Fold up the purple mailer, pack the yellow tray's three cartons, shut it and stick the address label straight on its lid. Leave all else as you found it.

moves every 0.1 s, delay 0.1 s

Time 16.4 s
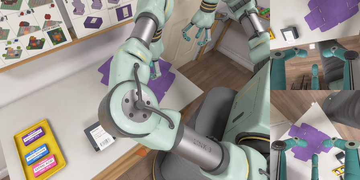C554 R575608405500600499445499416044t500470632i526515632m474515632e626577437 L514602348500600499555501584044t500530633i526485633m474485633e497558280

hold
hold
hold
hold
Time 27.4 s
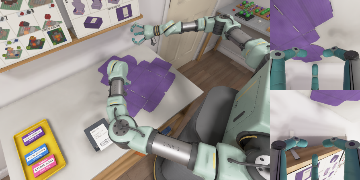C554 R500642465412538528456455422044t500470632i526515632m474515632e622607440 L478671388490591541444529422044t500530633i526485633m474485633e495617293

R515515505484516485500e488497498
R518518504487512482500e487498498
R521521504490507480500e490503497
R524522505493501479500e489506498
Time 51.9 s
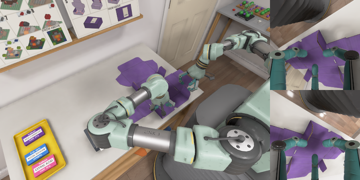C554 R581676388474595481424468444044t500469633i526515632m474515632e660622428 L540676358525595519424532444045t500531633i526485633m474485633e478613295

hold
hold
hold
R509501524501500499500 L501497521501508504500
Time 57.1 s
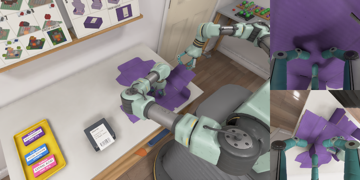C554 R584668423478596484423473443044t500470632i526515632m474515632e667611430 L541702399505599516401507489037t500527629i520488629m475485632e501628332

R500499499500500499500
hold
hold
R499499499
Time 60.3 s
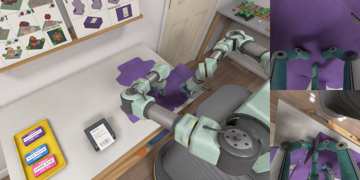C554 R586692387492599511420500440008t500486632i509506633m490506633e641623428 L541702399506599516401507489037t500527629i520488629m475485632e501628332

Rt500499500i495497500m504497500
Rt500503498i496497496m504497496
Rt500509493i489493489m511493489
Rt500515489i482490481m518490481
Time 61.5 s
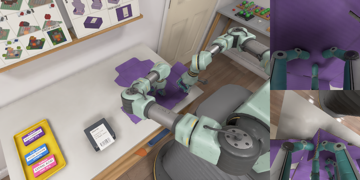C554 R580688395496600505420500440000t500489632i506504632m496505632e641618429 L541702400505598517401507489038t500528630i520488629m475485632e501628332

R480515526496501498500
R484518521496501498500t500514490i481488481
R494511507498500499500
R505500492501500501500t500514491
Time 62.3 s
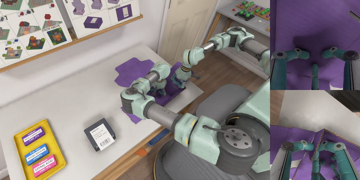C554 R575689401497600504420500440000t500489632i506504632m496504632e639618428 L541702399506598516401507489038t500528630i521487629m475485632e501628332

hold
hold
hold
Rt500511493i487492489m512492489
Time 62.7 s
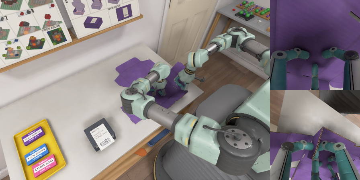C554 R578688398496600505420500440000t500489633i506503632m495504632e640619428 L541702399506599516401508489038t500528630i521488629m475485632e501628332

Rt500503499i496498498m503498498
Rt500499500i501500500m499500500
Rt500497500i502501500m498501500
Rt500496499i503502499m497502499
Rt500495499i505504499m494503499
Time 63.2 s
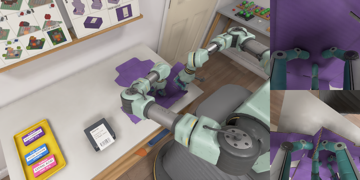C554 R578688398496600505420500440005t500486634i508504633m493505632e640618429 L541702399506598516401508489038t500528630i521487629m475485632e501628332

Rt500488500i512508500m487507500
Rt500484502i516510501m483510501
Rt500489501m486508501
Ri508504500
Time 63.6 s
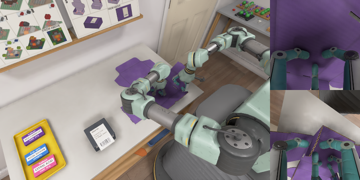C554 R578688398496600505420500440039t500470634i523513633m478514632e640618429 L541702399506599516401508489038t500528630i521487629m475485632e501628332

R501499499
R501496496t500500499
R501490495501500500500m499500500
R500476494
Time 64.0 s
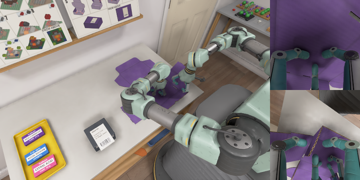C554 R578687397496600505420500440044t500469633i526515632m474515633e640618429 L541702399506599516401508489038t500528630i521488629m475485632e501628332

R497464499
R491456509501500501500
R484459522502499502500
R476471538503498502500
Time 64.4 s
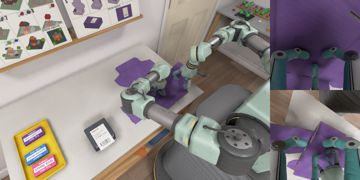C554 R576675398495600506420500440045t500469633i526515632m474515633e639610430 L541702399506598516401508489038t500528630i521487629m475485632e501628332

R469484550503497502500
R464495556503497503500
R461501555504497503500e485515496
R460507552505498504500
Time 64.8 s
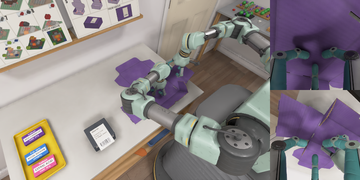C554 R565670416492599509422500437045t500469633i526515632m474515633e637605430 L541702399506599516401508489038t500528630i521487629m475485632e501628332

R458512548505499503500
R457516546505500504500
R461516540504500503500
R475511526
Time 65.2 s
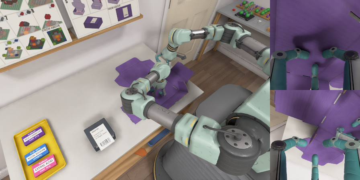C554 R550674433488598514423500436045t500469633i526515632m474515633e628612427 L541702399506599516401508489038t500528630i521487629m475485632e501628332

R489505511
hold
R500499499501500501500
hold
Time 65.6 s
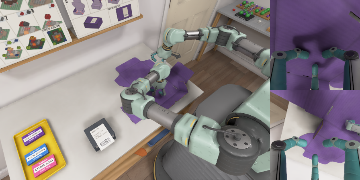C554 R545676438487598516423500436045t500469633i526515632m474515633e623614425 L541702399506599516401508489038t500528630i521487629m475485632e501628332

R500503499t500503500i496498500m504497500
R500514498500499500500
R501525498t500506500i496498500m504497500
R502531497500498500500t500505500i496498500m505498500
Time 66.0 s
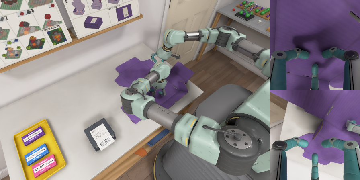C554 R545679438487598516423500436038t500472633i523513632m477513633e623615425 L541702399506598516401508489038t500527630i521487629m475485632e501628332

R502529498t500504500i496498500m505498500
R502522499t500503500i496498500m505498500
R502514500t500503500i496497500m504497500
Rt500504500i496497500m504497500
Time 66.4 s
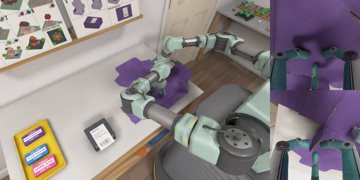C554 R545689438487598515424500435027t500477633i519511632m482511633e623622423 L541702399506599516401508489038t500527630i521487629m475485632e501628332

Rt500504500i496497500m504497500
Rt500504500i496498500m505497500
Rt500504500i496498500m505498500
Rt500505500i496498500m505498500
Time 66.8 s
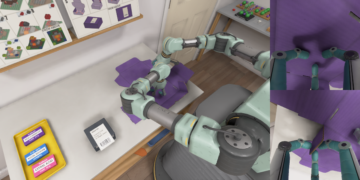C554 R546690438487598516424500435016t500482633i514508633m487507633e623623423 L541702399506598516401508489038t500527630i521487629m475485632e501628332

Rt500505500i496498500m505497500
Rt500505500i496498500m505497500
Rt500505500i496498500m505497500
Rt500500499i496497500m501499499
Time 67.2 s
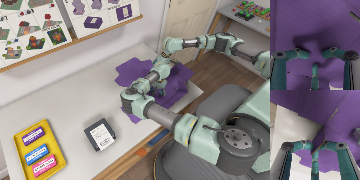C554 R546690438487598516424500435004t500488634i509505633m493505634e623623423 L541702399506598516401508489038t500527630i521487629m475485632e501628332

Ri495497500
Rt500502498i499499498m502498498
Rt500510495i492495492m511494492
Rt500515490i485491485m518490485
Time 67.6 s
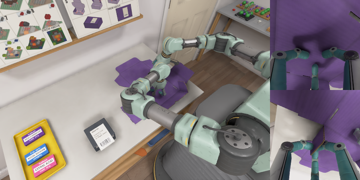C554 R546690438487598516424500435003t500488633i507504633m493504633e623623423 L541702399506598516401508489038t500527630i521487629m475485632e501628332

R502498498t500517488i481489481m521488480
R505495494501499500500
R510492490501499501500
R514491484
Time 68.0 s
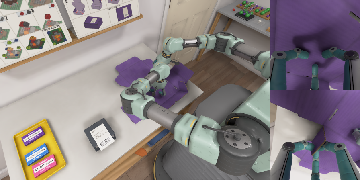C554 R546689437486598516424500435000t500490632i506505632m495505632e624623423 L541702399506599516401508489038t500527630i521487629m475485632e501628332

R518492480501500501500
R520495476502500501500
R521498474503500502500
R522504471504500503500
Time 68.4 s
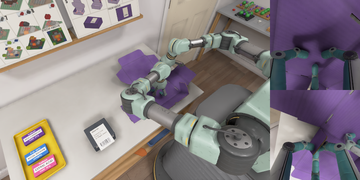C554 R552687431484597519424500435000t500490633i505505632m495505632e630622426 L542702399507599516401508489039t500526629i523487629m475485632e501628332

R522510470504499504500
R522517472504499504500
R519521476504499504500
R515523481504500503500
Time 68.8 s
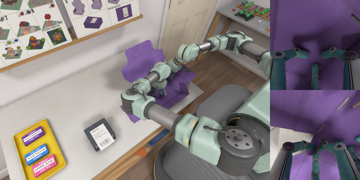C554 R560688422477594526424500435000t500490632i506506632m495505632e640624427 L542702399506599516401508489039t500526629i523487629m475485632e501629332

R511521487503500502500
R506516493502500501500
hold
hold
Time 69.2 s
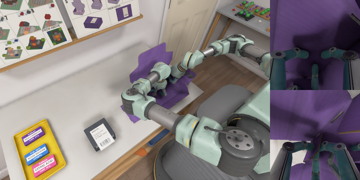C554 R563692418475592529424500435000t500490632i506506632m495505632e642628426 L542702399507599516401508489039t500526629i523487629m475485632e501629332

hold
R499505500
hold
hold
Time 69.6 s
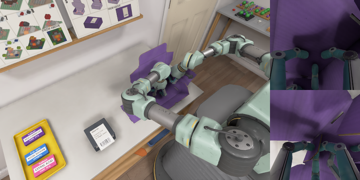C554 R563692418475592529424500435000t500491632i506505632m495505632e642628426 L542702399507599516401508489039t500526629i523487629m475485632e501629332

hold
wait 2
R501505499500502500500 Lt500504503
R503507498501505500500 L499505499t500507507i506497507m497498504
R504508496501505500500 L499492498t500515514i513492513m490494510
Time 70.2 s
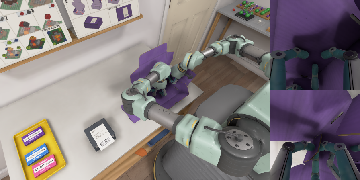C554 R563692418475592530423500436000t500491631i506505632m495505632e642628426 L542702399507599516401508489039t500526629i523487629m474485632e501629332

R504509496 L500478498500499500500t500524517i517490515m483490513
R503507497 L500466496i521488514m485492510
L501458494t500518505i516491507
R502504499 L500450490t500506500i506496502m497498501
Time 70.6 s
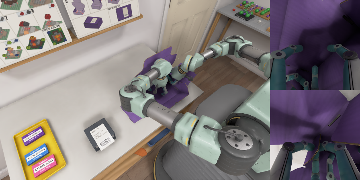C554 R564694417475592531421500439000t500491631i506505632m495505632e642629426 L542694398506599516401508488081t500548647i542476646m457476646e499624332

L498447485t500502499i501499500
L496447481i499501500
R501503499499501499500 L496450481
L498465486t500499501
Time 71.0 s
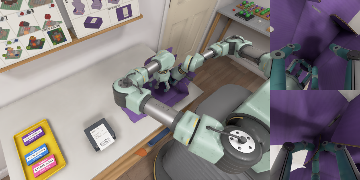C554 R564694417475592531421500439000t500491632i506505632m495505632e642630426 L541676393506598516401508488087t500552646i545474647m456474647e494611330

L499482493
hold
hold
hold
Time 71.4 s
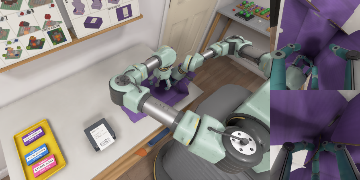C554 R564694417476592531421500439000t500491632i506505632m495505632e642629426 L541670391506599516401508488086t500551647i545475647m456474646e492605328

L500499492499492490500
L500499484498485480500
L498500477498480472500
L499499475498480471500
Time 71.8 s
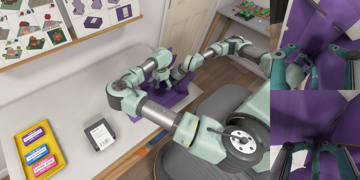C554 R564694417476592531421500439000t500491632i506505632m495505632e642629426 L541670388519597516405522477086t500551647i545475647m456474646e489607324

L499500475498480471500
R502503499 L500500476497480471500
L500501476497480471500
L500500476497480471500
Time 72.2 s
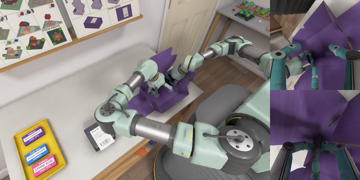C554 R564694417476592531421500439000t500491632i506505632m495505632e642629426 L542670378550584523431554452086t500551647i545475647m456474646e481618302

L500500475497479471500
L500500475497479471500
L500501475498479471500
L501501476498480471500
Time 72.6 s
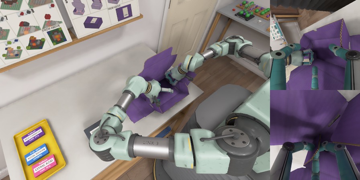C554 R564694417476592531421500439000t500491632i506505632m495505632e642629426 L542669371567566534463569438086t500551647i545475647m456474646e479625287

L502501476498480471500
L502501476498480470500
L501503477498480471500
L499506481498481472500
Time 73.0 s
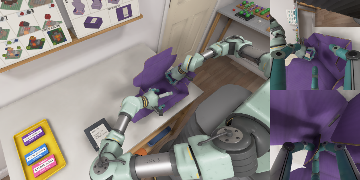C554 R564694417476592531421500439000t500491632i506505632m495505632e642629426 L542669363576541551506574433086t500551647i545475647m456474646e481633268

L494512494498485479500
L489518507499491487500
L489516514
L492511513500499498500
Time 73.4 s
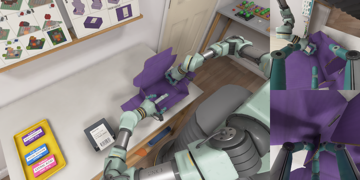C554 R564694417476592531421500439000t500491632i506505632m495505632e642629426 L539673362574524563534567434086t500551647i545475647m456474646e487640257

L492503513497500498500e503510512
L490498515495500497500
L487496519494500496500e501507520
L486496520494500496500t500500499e501507522
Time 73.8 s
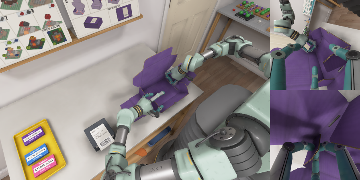C554 R564694417476592531421500439000t500491632i506505632m495505632e642629426 L535675367575524562537563432086t500551647i545475647m456474646e488645262

L486499521493500495500e502507523
L486501520493500495500e502508523
L487503519494500495500e504510523
L487506518495500497500e507513522
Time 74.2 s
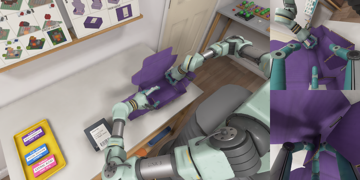C554 R564694417476592531420500439000t500491632i506505632m495505632e642629426 L530675374576524560540555427086t500551646i545475647m456474646e488647268

L489508515495500497500e509514520
L491510513496500498500
L495509508t500502501
hold
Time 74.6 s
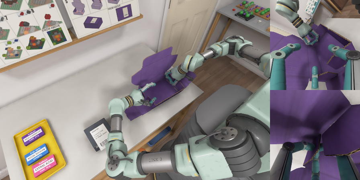C554 R564694417476592531420500439000t500491632i506505632m495505632e642629426 L526676379577524559543548424084t500548646i545475647m456474646e490650275

Lt500505501
Lm497500500
Lt500506500m496500500
Rt500512492i486490487m515489486 Lt500507500
Rt500504497i495496496m506496496 L502506499m495500500
Rt500499500i501500500m499500500 Lt500507500
Rt500498500i502501500m498501500 L502507498t500507500m494500501
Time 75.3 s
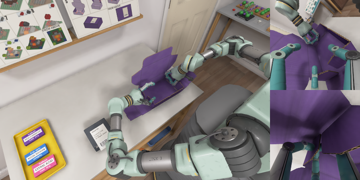C554 R564694417476592531420500439000t500490632i506505632m495505632e642630426 L526676380577524559543548424083t500549647i545475647m458475646e490650277

Rt500496501i503502500m498502500 L502508498t500508500
R500498499t500496500i503502500m497502500 Lm494500500
R498493498t500488500i511505500m488506500 Lt500508500
R498483497500501500500t500482501i517508500m482509500 Lm493502499
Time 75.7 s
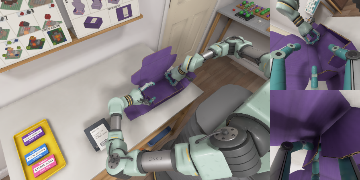C554 R564695417477592531420500439007t500487632i509507632m492507633e642630425 L526676380577524559543548424084t500549647i545475647m458473647e490650277

R499474497500502500500t500486500 Lt500509499
R500465496500503500500t500493500m491504500
R501461496500504500500m496501500 Lm492502499
R501460496499504499500
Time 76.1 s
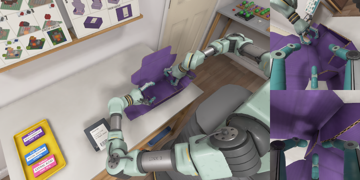C554 R564687416477592531419500441042t500470632i524515632m476515633e640625427 L526676380577524559543548424085t500550646i545475647m458473647e490650277

R501462496499504499500i501500500 Lm492503500
R501474497 Lt500508500m492503500
R501487498 Lm492504500
hold
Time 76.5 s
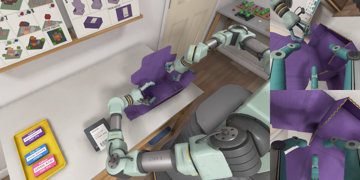C554 R564674415479592532417500444044t500470632i526515632m474515633e638615429 L526676380577524559543548424086t500551646i545475647m457473647e490650277

hold
R500499500 Lm492504499
hold
hold
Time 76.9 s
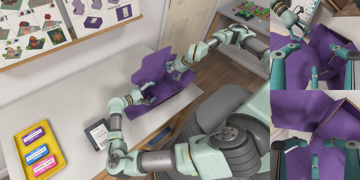C554 R564674415479593531417500445044t500470632i526515632m474515633e638614429 L526676380577524559543549424086t500551646i545475647m457474647e490650277

R521488507492499500500t500496504i507504507m493504507 Lm491503500
R543478513484498500500t500490511i510506512m490506512 L502509497500500500500
R561471521479498501500t500484513i511506510m489506510
R564474522478498502500i510506507m490506507
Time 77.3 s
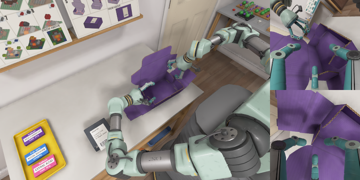C554 R570671416479595524417496444057t500465638i532519639m468519640e647612430 L525676380577524559543548424086t500551646i545475647m457475647e490650277

R562487527480498504500
R559501532482498505500t500497501 Lt500506500m491504499
R556515535484498506500t500499500
R550524535486498507500t500499500
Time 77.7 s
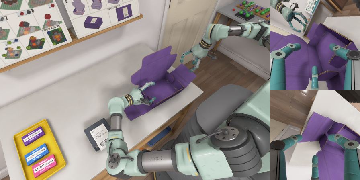C554 R594666427474597497419477445080t500452647i542524646m458524647e682611426 L526676380577525559543548424087t500552646i545475647m456474647e490650277

R534533526489498507500
R518541516492498507500 Lt500505501
R503544506494499506500
R496543501495500505500
